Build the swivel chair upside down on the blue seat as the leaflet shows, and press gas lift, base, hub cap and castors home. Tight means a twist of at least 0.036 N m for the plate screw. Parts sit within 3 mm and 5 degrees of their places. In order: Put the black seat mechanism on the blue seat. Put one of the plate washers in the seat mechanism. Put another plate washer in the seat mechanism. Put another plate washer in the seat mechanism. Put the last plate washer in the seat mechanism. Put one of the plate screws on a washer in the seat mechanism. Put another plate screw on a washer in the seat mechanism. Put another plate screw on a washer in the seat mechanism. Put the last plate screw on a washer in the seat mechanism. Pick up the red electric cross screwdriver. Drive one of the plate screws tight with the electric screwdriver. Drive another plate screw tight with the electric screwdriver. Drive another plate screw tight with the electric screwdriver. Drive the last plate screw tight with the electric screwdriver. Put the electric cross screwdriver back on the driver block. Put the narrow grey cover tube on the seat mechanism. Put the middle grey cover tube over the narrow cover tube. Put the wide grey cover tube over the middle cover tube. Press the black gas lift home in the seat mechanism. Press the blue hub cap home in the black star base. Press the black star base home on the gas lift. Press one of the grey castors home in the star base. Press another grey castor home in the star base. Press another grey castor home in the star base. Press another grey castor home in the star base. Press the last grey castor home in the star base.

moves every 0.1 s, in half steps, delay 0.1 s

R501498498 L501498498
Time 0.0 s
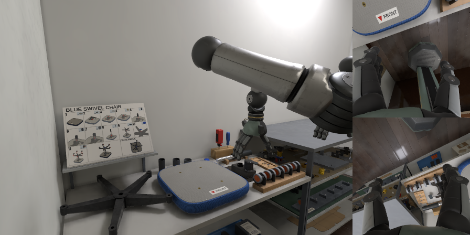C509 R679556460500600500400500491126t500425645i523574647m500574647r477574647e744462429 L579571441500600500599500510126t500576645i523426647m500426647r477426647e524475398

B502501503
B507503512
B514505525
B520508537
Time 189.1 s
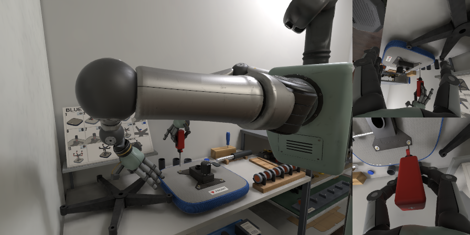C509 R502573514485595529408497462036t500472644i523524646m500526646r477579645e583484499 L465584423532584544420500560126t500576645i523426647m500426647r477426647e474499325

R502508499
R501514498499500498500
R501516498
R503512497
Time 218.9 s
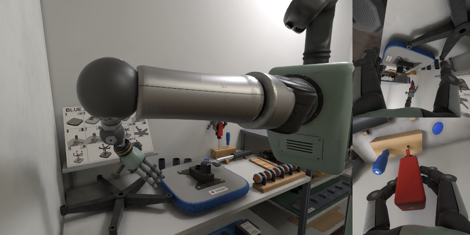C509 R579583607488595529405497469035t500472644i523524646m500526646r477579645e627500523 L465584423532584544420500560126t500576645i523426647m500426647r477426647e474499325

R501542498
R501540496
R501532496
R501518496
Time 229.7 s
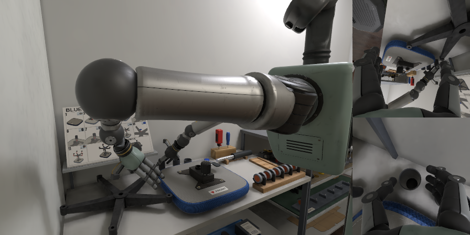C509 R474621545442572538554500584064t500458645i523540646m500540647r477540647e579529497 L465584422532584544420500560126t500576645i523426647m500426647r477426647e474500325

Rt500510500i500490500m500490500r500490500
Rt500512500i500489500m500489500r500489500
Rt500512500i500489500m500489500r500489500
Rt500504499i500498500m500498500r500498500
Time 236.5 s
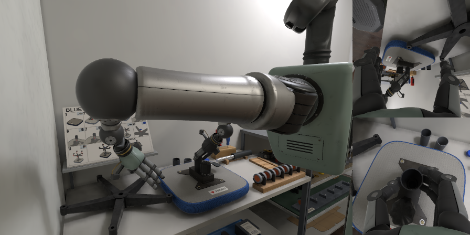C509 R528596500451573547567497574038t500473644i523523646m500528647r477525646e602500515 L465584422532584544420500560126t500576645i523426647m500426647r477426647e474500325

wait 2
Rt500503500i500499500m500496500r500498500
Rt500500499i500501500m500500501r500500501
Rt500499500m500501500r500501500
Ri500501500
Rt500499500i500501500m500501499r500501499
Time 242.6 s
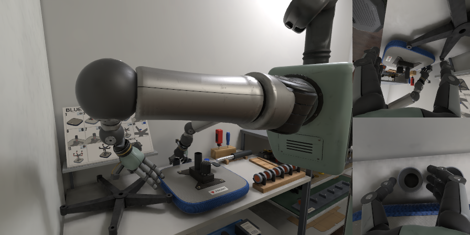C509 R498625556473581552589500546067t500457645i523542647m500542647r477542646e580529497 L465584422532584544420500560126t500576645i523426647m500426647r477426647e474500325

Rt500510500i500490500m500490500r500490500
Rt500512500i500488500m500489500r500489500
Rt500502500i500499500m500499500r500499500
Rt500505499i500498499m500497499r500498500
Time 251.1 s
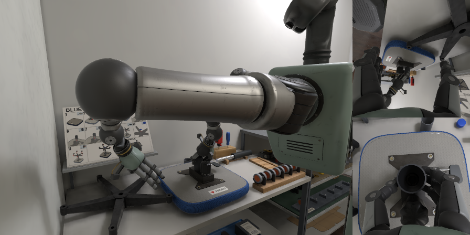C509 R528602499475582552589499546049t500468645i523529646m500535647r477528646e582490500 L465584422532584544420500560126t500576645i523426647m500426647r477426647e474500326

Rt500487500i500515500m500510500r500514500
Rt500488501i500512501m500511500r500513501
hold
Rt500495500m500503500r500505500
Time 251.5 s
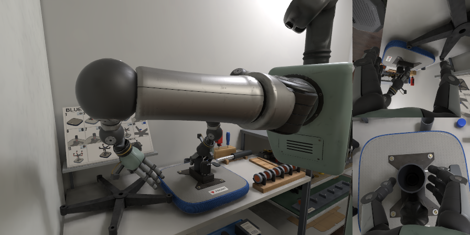C509 R528602499475582552589499546074t500455645i523544646m500546647r477543647e582490500 L465584422532584544420500560126t500576645i523426647m500426647r477426647e474500326

hold
Ri500501500m500499500
R502494499r500501500
R502488499
R502480501
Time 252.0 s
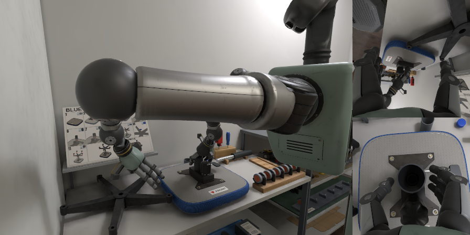C509 R528602499474582552589499546078t500452645i523546647m500548647r477546647e582490500 L465584422532584544420500560126t500576645i523426647m500426647r477426647e474500326

R502472501
R502464506
R500458515500498500500
R498454533
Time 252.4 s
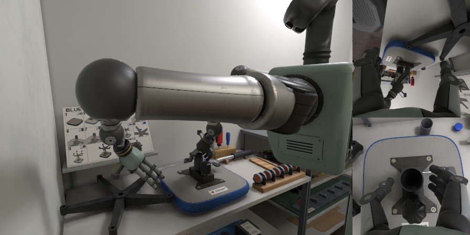C509 R528596500474582552589499546078t500452645i523547647m500548647r477547647e584486500 L465584422532584544420500560126t500576645i523426647m500426647r477426647e474500326

R496456555498496499500
R492464579495494497500e565494543
R489474598495494497500e569516550
R487494607496494499500e559528543
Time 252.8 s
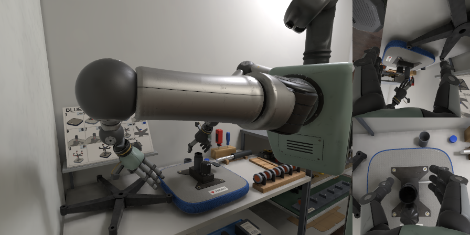C509 R526587511474583549587498549078t500452645i523547647m500548647r477547647e594481506 L465584422532584544420500560126t500576645i523426647m500426647r477426647e474500326

R487512607496492499500e547544537
R488528602496492499500e537552532
R489542600496492499500e516552521
R489554592496492499500e510562516
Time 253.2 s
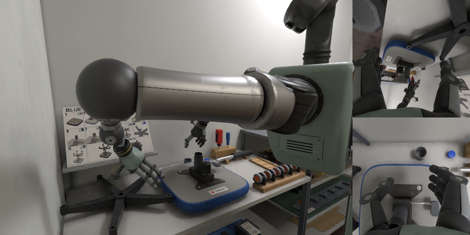C509 R523589535473585545585499553078t500452645i523547647m500548647r477547647e605489515 L465584422532584544420500560126t500576645i523426647m500426647r477426647e474500325

R491564585496492499500e499568511
R492574581498492499500e488568501
R491578569498492499500e479578497
R493578552498494501500
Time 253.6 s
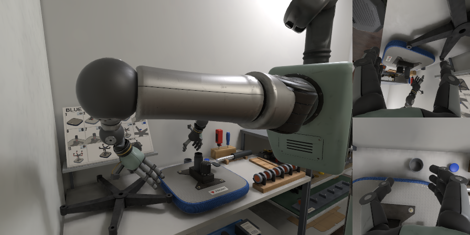C509 R520603555472587540582499558078t500452645i523547647m500548647r477547647e605503517 L465584422532584544420500560126t500576645i523426647m500426647r477426647e474500325

R496572538498496501500
R497550521
R500532508
R500514500
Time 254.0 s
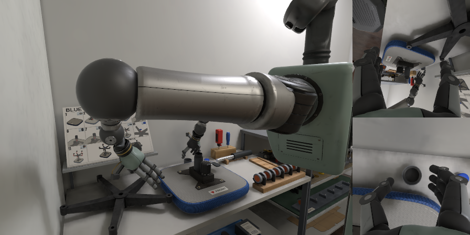C509 R519618564472588538580500560078t500452645i523547647m500548647r477547647e601516515 L465584423532584544420500560126t500576645i523426647m500426647r477426647e474500325

hold
hold
hold
hold
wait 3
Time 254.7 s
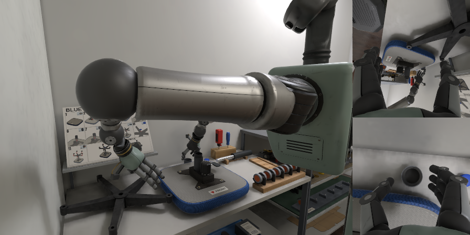C509 R519620564471588538580500560078t500452645i523547647m500548647r477547647e600517514 L465584422532584544420500560126t500576645i523426647m500426647r477426647e474500325

R500498500
hold
R502498499498498501500
hold
R502502501500500500500
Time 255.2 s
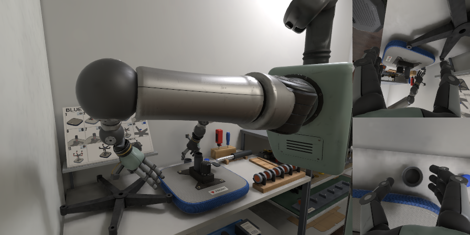C509 R518620564471588538579500561078t500452645i523547647m500548647r477547647e600517514 L465584422532584544420500560126t500576645i523426647m500426647r477426647e474500325

R501508504
R500516506
R500524508
R501530504
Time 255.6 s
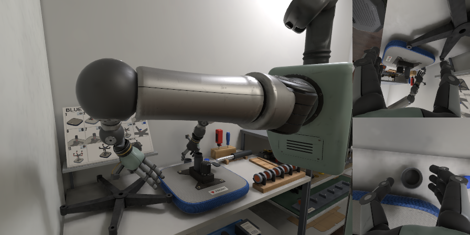C509 R518622566471588537579500561078t500452645i523547647m500548647r477547647e599519514 L465584422532584544420500560126t500576645i523426647m500426647r477426647e474500325

R502530499
R504526499
R502520499
R502512499
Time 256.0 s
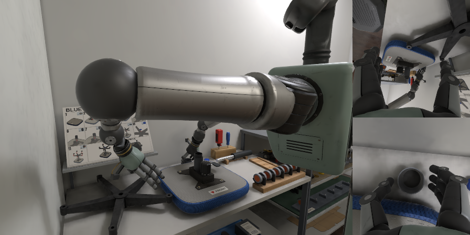C509 R518629566471588537579500561078t500452645i523547647m500548647r477547647e597524511 L465584422532584544420500560126t500576645i523426647m500426647r477426647e474500325

R502502499
hold
hold
hold
Rt500503500i500497500m500497500r500497500
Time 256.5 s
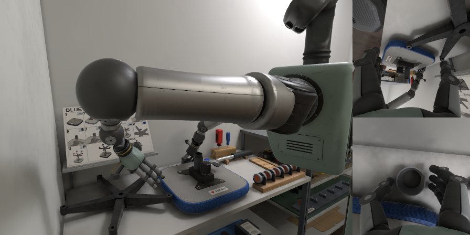C509 R518630566471588537579500561078t500452645i523547647m500548647r477547647e596526511 L465584422532584544420500560126t500576645i523426647m500426647r477426647e474500325

Rt500507500i500493500m500494500r500493500
Rt500510500i500490500m500491500r500490500
Rt500510500i500489500m500489500r500489500
Rt500510500i500489500m500488500r500489500
Rt500504500i500495500m500495500r500495500
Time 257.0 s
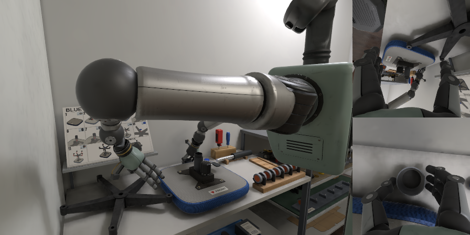C509 R518630566471588538579500561062t500460645i523538647m500539647r477538647e596526511 L465584422532584544420500560126t500576645i523426647m500426647r477426647e474500325

Rt500505500i500495500m500495500r500495500
Rt500502500i500499500m500499500r500499500
Rt500505499i500498499m500497499r500498499
Rt500508498i500497499m500495499r500497499
Ri500497499m500494499
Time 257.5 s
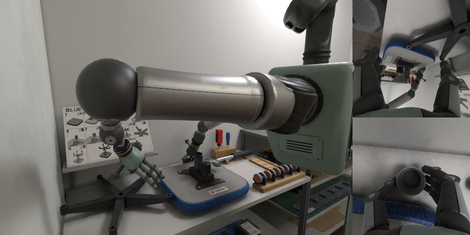C509 R518630566471588538579500561052t500464645i523531647m500534647r477531647e596526511 L465584422532584544420500560126t500576645i523426647m500426647r477426647e474500325

Rt500508499i500496500m500492499r500496500
Rt500508499i500497500
Rm500491499
Rt500508499i500498500
hold
R503494497
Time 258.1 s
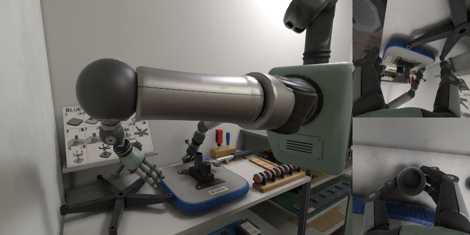C509 R518630566471588538579500561050t500466645i523527646m500534647r477529646e596526511 L465584422532584544420500560126t500576645i523426647m500426647r477426647e474500325

R505486497
R505478497
R506464492
R508448481
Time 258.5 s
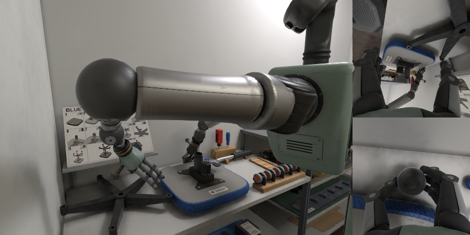C509 R518627565471588538579500561050t500466645i523527646m500534647r477529646e597523512 L465584422532584544420500560126t500576645i523426647m500426647r477426647e474500325

R508430469t500507499
R510418452
R510412437
R511412425
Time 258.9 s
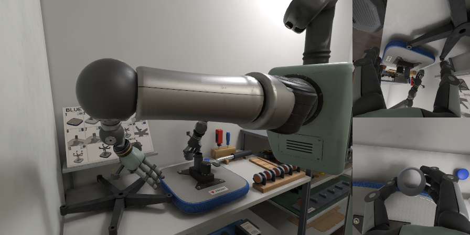C509 R520611557471588538579500561050t500466645i523527646m500534647r477529646e604512517 L465584422532584544420500560126t500576645i523426647m500426647r477426647e474500325

R513416416
R514420412499500498500
R515426407
R516432403497500497500
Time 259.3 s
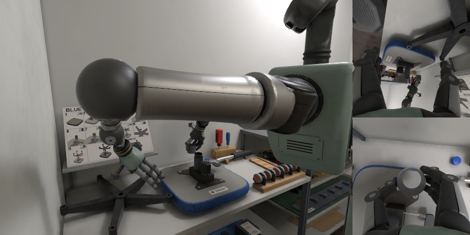C509 R522593538471588538579500561050t500466645i523527646m500534647r477529646e610499519 L465584422532584544420500560126t500576645i523426647m500426647r477426647e474500325

R515438401
R516446395
R516458396
R514472403e465468478
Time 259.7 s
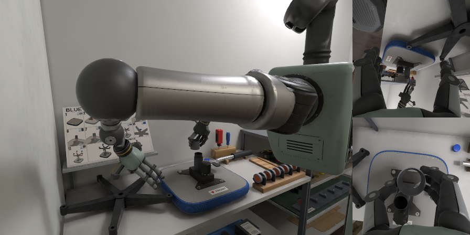C509 R526581516472588537579500561050t500466645i523527646m500534647r477529646e609490517 L465584422532584544420500560126t500576645i523426647m500426647r477426647e474500325

R512486420e462462473
R511498446499500498500e467470476
R508506467e478488485
R505508488
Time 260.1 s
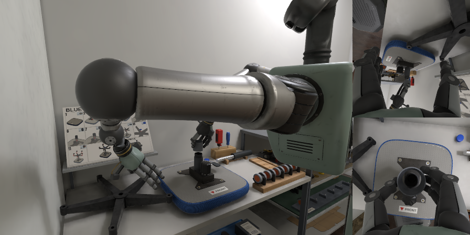C509 R528578501472589537579499561050t500466645i523527646m500534647r477529646e603483512 L465584422532584544420500560126t500576645i523426647m500426647r477426647e474500326

R504506499
hold
R502498499
hold
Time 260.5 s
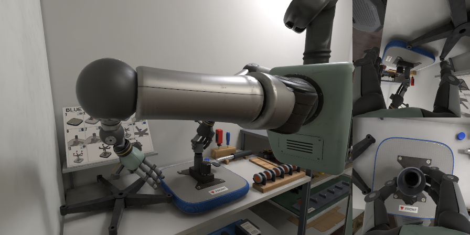C509 R528580500472589537579499561050t500466645i523527646m500534647r477529646e602483511 L465584423532584544420500560126t500576645i523426647m500426647r477426647e474500326

hold
R502504499
R504510499
R504516499
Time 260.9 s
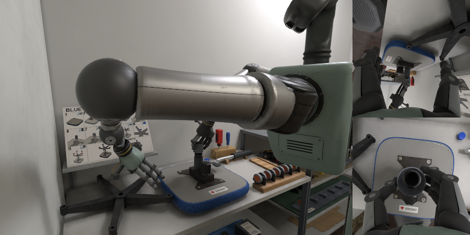C509 R528580500473589537579499561050t500466645i523527646m500534647r477529646e601483511 L465584422532584544420500560126t500576645i523426647m500426647r477426647e474500326

R504518499
R502520499
R502520499
R502518499
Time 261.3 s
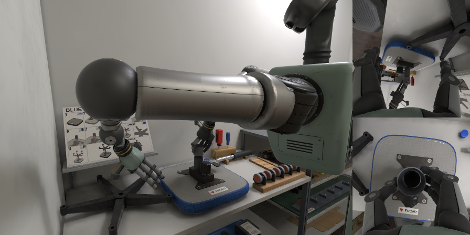C509 R528585500473589537579499561050t500466645i523527646m500534647r477529646e600486512 L465584422532584544420500560126t500576645i523426647m500426647r477426647e474500326

R502512499
R502508499
R504508499
R504506501
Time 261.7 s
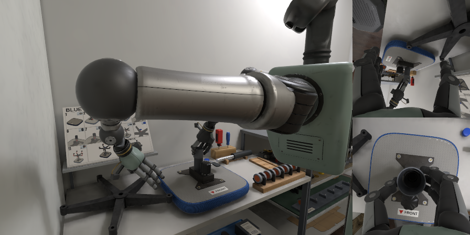C509 R528588500472589537579499561050t500466645i523527646m500534647r477529646e599488512 L465584422532584544420500560126t500576645i523426647m500426647r477426647e474500326

R504506501
R502506501
R502506499t500507499i500500499m500493499r500497499
hold
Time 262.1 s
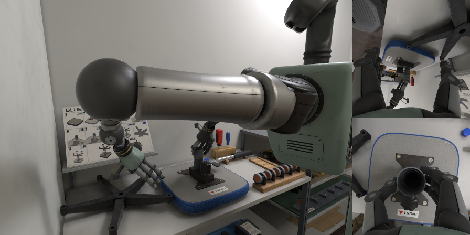C509 R528588500472589537579499561050t500466645i523527646m500534647r477529646e599488512 L465584422532584544420500560126t500576645i523426647m500426647r477426647e474500326

hold
R504500499t500508499i500499500m500492499
R504496499r500496500
R504490499
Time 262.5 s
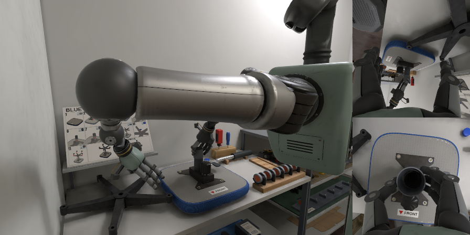C509 R528588500473589537579499561050t500466645i523527646m500534647r477529646e599488512 L465584422532584544420500560126t500576645i523426647m500426647r477426647e474500326

R504486499r500496499
R502486499
R502488501
R502492501
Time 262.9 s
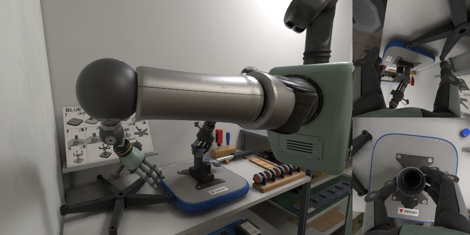C509 R528586500473589537579499561050t500466645i523527646m500534647r477529646e600487512 L465584422532584544420500560126t500576645i523426647m500426647r477426647e474500326

hold
hold
R504502501499500502500
R504504501497500503500
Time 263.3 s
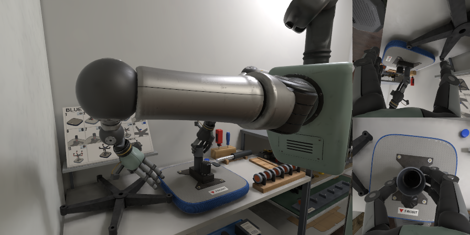C509 R528585500472589536579500561050t500466645i523527646m500534647r477529646e600487512 L465584422532584544420500560126t500576645i523426647m500426647r477426647e474500326

R504506501497500503500
R504504501
R504504499
R502506499
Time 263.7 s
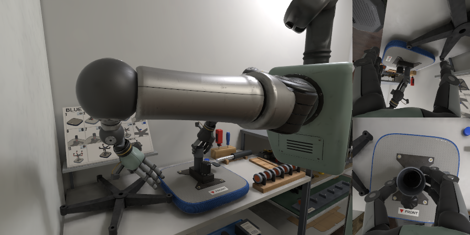C509 R529587501471589535579502561050t500466645i523527646m500534647r477529646e602488513 L465584422532584544420500560126t500576645i523426647m500426647r477426647e474500326

R502508499
R502508499
R502506499
hold
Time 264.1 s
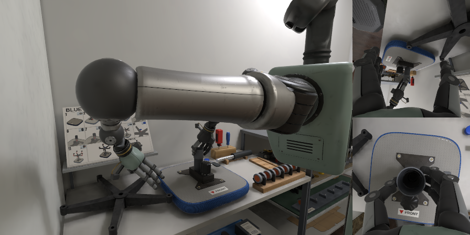C509 R528589500471589535579502561050t500466645i523527646m500534647r477529646e602489513 L465584422532584544420500560126t500576645i523426647m500426647r477426647e474500326

R504500499
hold
R502500501
hold
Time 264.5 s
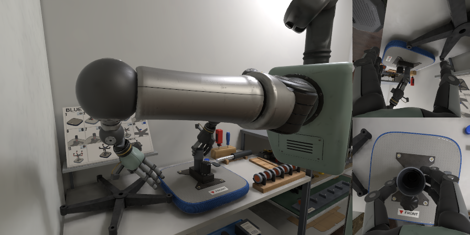C509 R529589500471589535579502561050t500466645i523527646m500534647r477529646e602490513 L465584422532584544420500560126t500576645i523426647m500426647r477426647e474500326

Rt500510498i500498500m500491499r500496499
Rt500518496i500494499m500487498r500492499
R502500499t500524493i500491498m500484497r500489497
R502506501r500488497
R502512501t500524493i500490498m500482497r500487497
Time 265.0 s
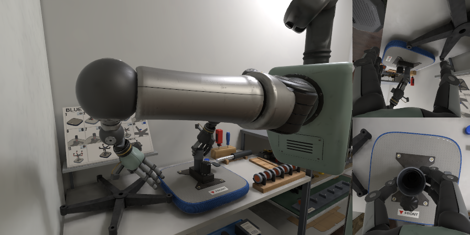C509 R528589501471589535579502561048t500468645i523526646m500533647r477528646e601490513 L465584422532584544420500560126t500576645i523426647m500426647r477426647e474500326

R502524501i500490497m500482496
R502538501
R504546501
R504548501
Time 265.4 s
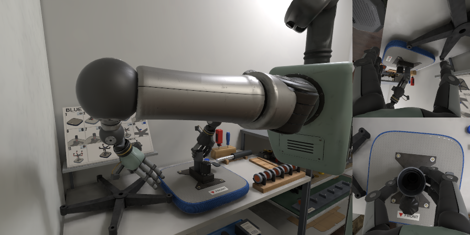C509 R528593501471589535579502561047t500468645i523525646m500533647r477528646e601493513 L465584422532584544420500560126t500576645i523426647m500426647r477426647e474500326

R504548499
R506546498
R506544498e491522498
R504538501
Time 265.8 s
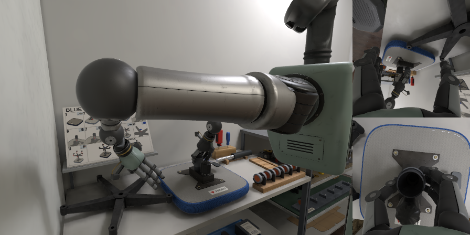C509 R528601501471589535579502561047t500468645i523525645m500533647r477527646e599498514 L465584422532584544420500560126t500576645i523426647m500426647r477426647e474500326

R504528501
R504522499
hold
hold
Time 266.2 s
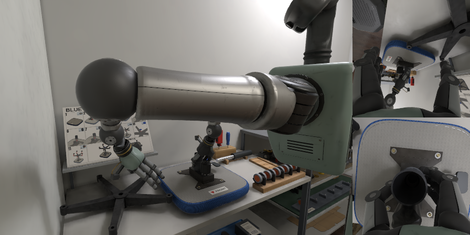C509 R528606501471589535579502561047t500468645i523525645m500533646r477527646e598500513 L465584422532584544420500560126t500576645i523426647m500426647r477426647e474500326

hold
Rt500518496i500494499m500487498r500491498
Rt500506499i500498500m500496500r500497500
Rt500499500i500501500m500501500r500501500
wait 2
